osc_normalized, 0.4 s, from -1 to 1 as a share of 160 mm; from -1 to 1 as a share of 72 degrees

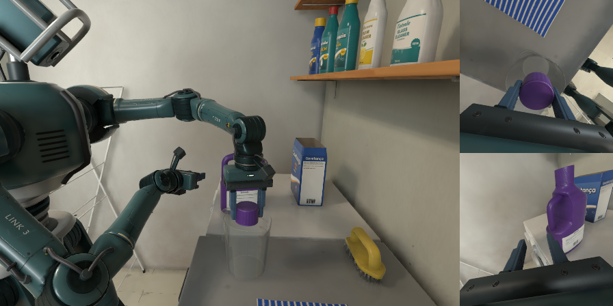R 378 226 175, 33 93 -20, 94 -33 0, 42. L 547 5 160, 0 1 -100, -97 -25 0, 57. Camera 539 -595 474, -6 96 -26, 100 6 0

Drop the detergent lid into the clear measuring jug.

[0.000, 0.000, 0.000, 0.000, 0.000, 0.000, 0.24, -0.001, 0.000, -0.237, 0.000, 0.000, 0.000, 0.15]
